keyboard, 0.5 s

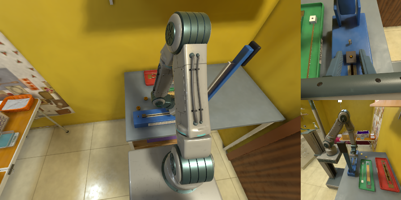R 196 678 414, 70 71 9, 13 -1 -99, 33. Base. Head -8 54. Camera 759, 0 81 59, 100 0 0

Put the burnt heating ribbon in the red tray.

> x3
